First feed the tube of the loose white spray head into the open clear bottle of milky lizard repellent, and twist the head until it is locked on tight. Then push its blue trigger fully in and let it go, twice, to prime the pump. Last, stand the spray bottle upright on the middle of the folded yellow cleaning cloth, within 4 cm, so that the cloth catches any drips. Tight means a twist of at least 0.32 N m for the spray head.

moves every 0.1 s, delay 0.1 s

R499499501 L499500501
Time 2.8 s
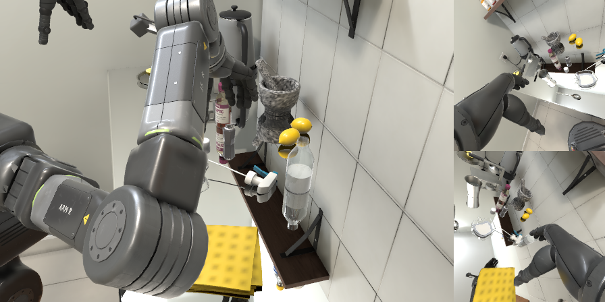C534 R493590414500600500551500586096t515488623i521606624m504606625r487607622l472604602e475577324 L414568463500600500448500414096t515512623i521394624m504394625r487393622l472396602e335538483

R503502503501503501500t500505501i500495501m500495500r500495500l500497502
R508506507503507502500
R516513511507513503500i500495501m500495500r500495500l500497502 L500499502
R524519515510520505500t500504500i500496500m500495500r500495500l500496502
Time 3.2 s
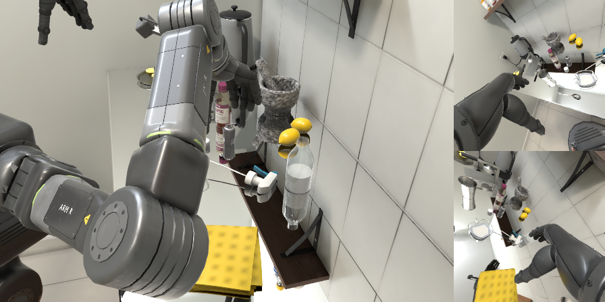C534 R496593416498600505560497580093t515493624i521600625m504602625r488602622l472601604e475579324 L414568463500600500448500414096t515512623i521394624m504394625r487393622l472396602e335538483

R529523518512525506500t500507501i500497500m500499500
R531525519513528506500t500520502i500490501m500495500
R530526518513529505500t500506501i500498500m500498500
R529525517513530504500t500496499i500501500
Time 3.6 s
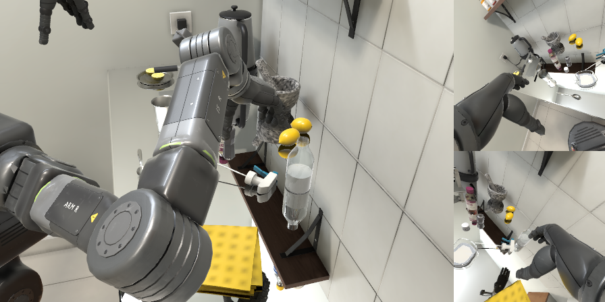C534 R509603424495597524585492551073t515507626i521593626m504597625r488598622l472598606e476579325 L414568463500600500449500414096t515512623i521394624m504394625r487393622l472396602e335538483

R527524516513530503500
R526524514513530503500
R524523513512529503500
R523523513512529502500
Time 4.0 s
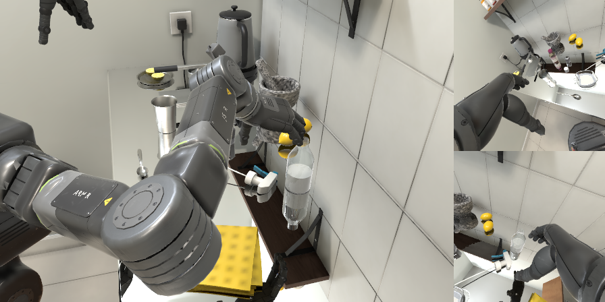C534 R520613430504591541599491511085t515497624i521597626m504597625r488598622l472598606e480579330 L414568464500600500449500414096t515512623i521394624m504394625r487393622l472396602e335538483

R523522512513529502500
R522522512514529502500
R520520511513527501500
R517518508511524501500e521529521
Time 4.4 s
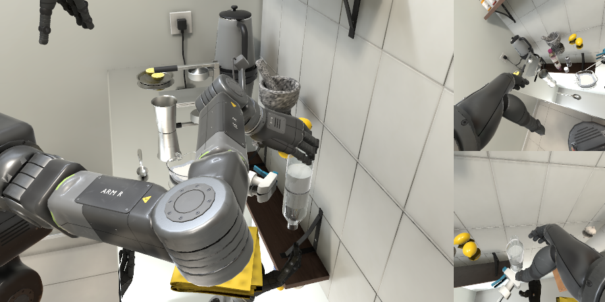C534 R530622435521582553595495470085t515496624i521597626m504597625r488598622l472598606e491589339 L414568464500600500449500414096t515512623i521394624m504394625r487393622l472396602e335538483

R514514505510520501500e511506517
R509509504507514500500e505492512
R504504503504508499500e502491508
R501502502
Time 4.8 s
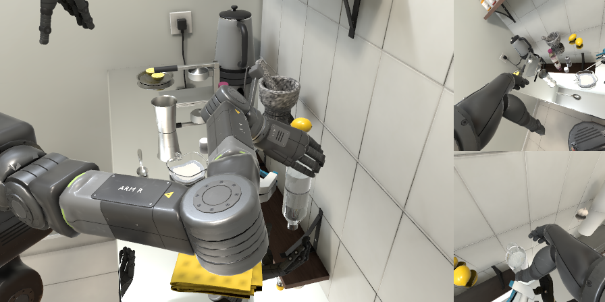C534 R535627437532577555587500450085t515496624i521597626m504597625r488598622l472598606e494589345 L414568464500600500448500414096t515512623i521394624m504394625r487393622l472396602e335538483

hold
hold
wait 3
R498499501
R498498501
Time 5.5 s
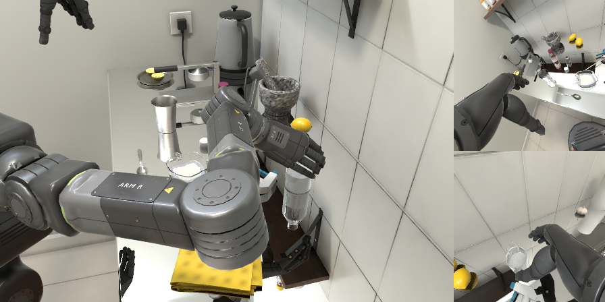C534 R535627437533576556586500450085t515496624i521597626m504597625r488598622l472598606e494589345 L414568464500600500449500414096t515512623i521394624m504394625r487393622l472396602e335538483

R498498501
hold
hold
R500502503t500502500m500499500r500499500l500502499
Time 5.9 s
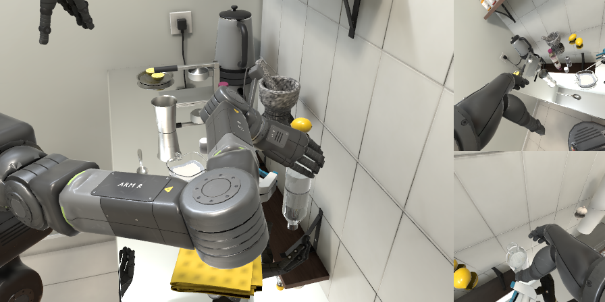C534 R535627437533576556586500449085t515496624i521597626m504597625r488598622l472598606e494588345 L414568464500600500449500414096t515512623i521394624m504394625r487393622l472396602e335538483

R502506506t500504501r500497500l500498501
R505512511t500515501i500494501m500496500
R507516514500500501500t500502500i500499500m500499500l500499501
R507518515t500510500i500495500m500497500l501499501
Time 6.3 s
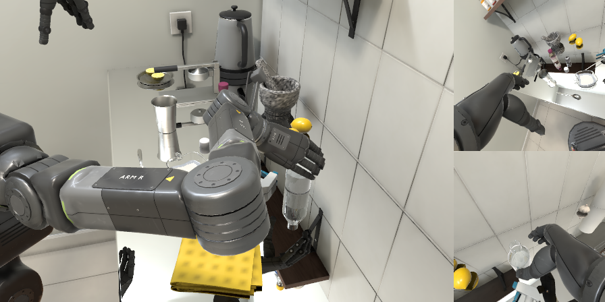C534 R537632441532577555586500449073t515506625i521593626m504594625r488595622l472597606e495584350 L414568464500600500449500414096t515512623i521394624m504394625r487393622l472396602e335538483

R507517514t500493499i500501499m499500500
R505513511m500499500
R503508507m500501500
R501503503
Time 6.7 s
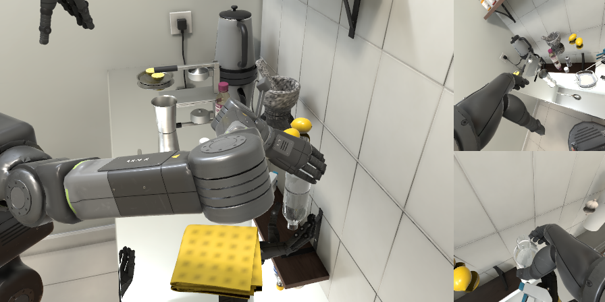C534 R540638445532577556586501450079t515500624i521594625m504594625r488595622l473596607e497581356 L414568464500600500449500414096t515512623i521394624m504394625r487393622l472396602e335538483

hold
hold
Rt500504500i500497500m500497500r500497500l500490503
Rt500506500i500495500m500495500r500495500l500488503
Rt500506500i500494500m500495500
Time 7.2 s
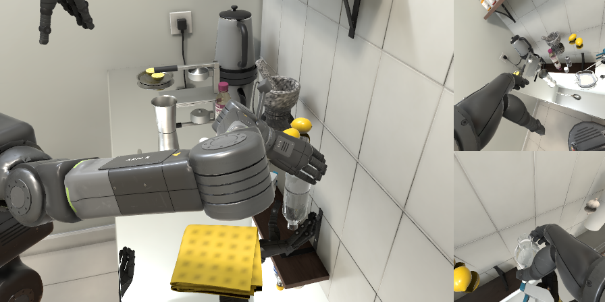C534 R540638445532577556586501450075t515502624i521592625m504592625r488592622l473588609e497581357 L414568464500600500448500414096t515512623i521394624m504394625r487393622l472396602e335538483

Rt500506500i500494500m500495500r500495500l500494500
Rt500506500i500494500m500495500r500495500l500496500
Rt500505500i500494500m500495500r500495500l500496500
Rt500505500i500495500m500495500r500495500l500495500
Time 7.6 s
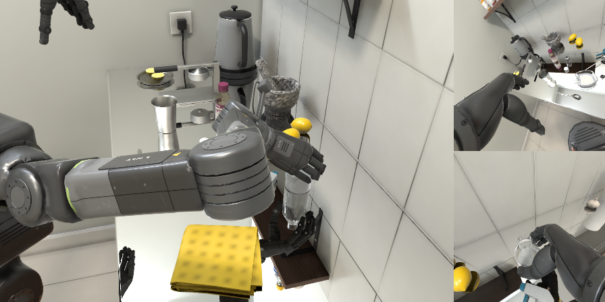C534 R540638445532577556586501450061t515509624i521584625m504586625r488586622l473581609e497581357 L414568464500600500448500414096t515512623i521394624m504394625r487393622l472396602e335538483

Rt500499500i500495500m500495500r500495500
Rt500499500i500495500m500495500r500495500l500496500
Ri500500501m500495500r500495500l500495500
Rt501517499i500494500m500498500r500495500l500502500
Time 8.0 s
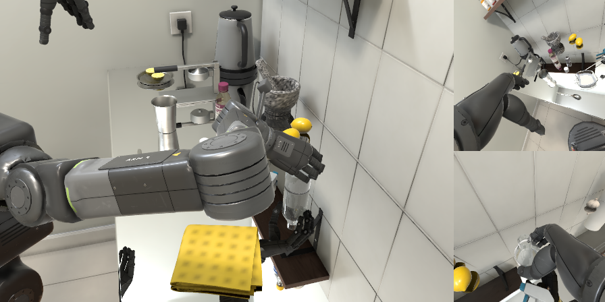C534 R540638445532577556586501450059t515507624i521581626m504581625r488580622l472576609e497581357 L414568464500600500449500414096t515512623i521394624m504394625r487393622l472396602e335538483

Rt502533495i500487498m500495499
Rt503544489i499479496m500491498
R499499501t503540490i499478496m500488497
Rt503540489i499475495m501485497r500494499l500498500
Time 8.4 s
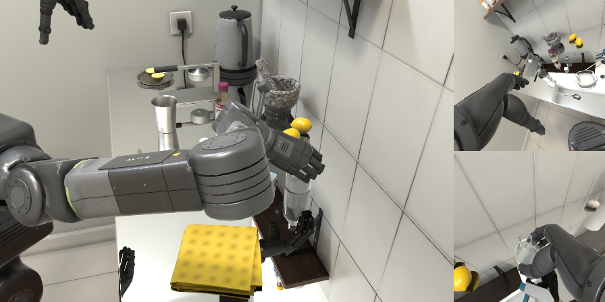C534 R540638445532577556586501450054t515513624i521582626m504583626r488578622l472579609e497581357 L414568464500600500449500414096t515512623i521394624m504394625r487393622l472396602e335538483

hold
hold
hold
R499494501
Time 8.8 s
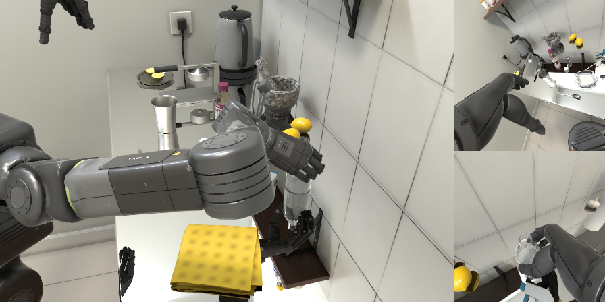C534 R540638446532577556586501450054t516513624i521581625m504582625r487577621l472577609e497581357 L414568464500600500449500414096t515512623i521394624m504394625r487393622l472396602e335538483

R500490504500499499500
R503484514500497499500
R505483524500495500500
R505486534500492500500
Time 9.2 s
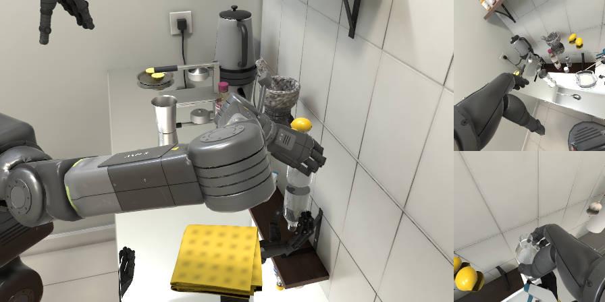C534 R541634451530577557588500453054t516513624i521581625m504582625r487576621l472577609e496577360 L414568464500600500449500414096t515512623i521394624m504394625r487393622l472396602e335538483

R505492539500489500500
R503500536501488500500
R501505527501489500500
R499504515500493499500
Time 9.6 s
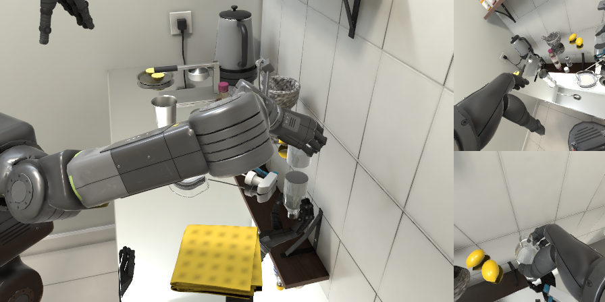C534 R542634465520577561594501467054t516513625i521581625m504582625r487576621l472577609e497574370 L414568464500600500449500414096t515512623i521394624m504394625r487393622l472396602e335538483

R499501505500497499500
Rt501540488r501495499
hold
hold
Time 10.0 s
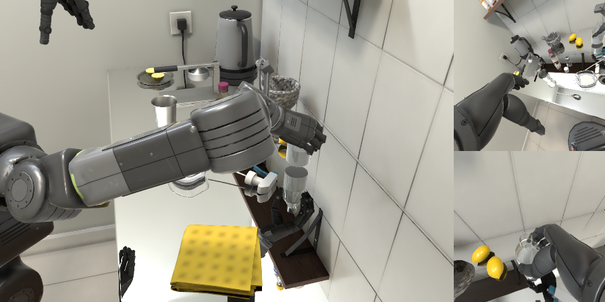C534 R542634467519577561595500470054t515513624i521581625m504583625r487576621l472577609e497574371 L414568464500600500448500414096t515512623i521394624m504394625r487393622l472396602e335538483

hold
hold
hold
R498497499
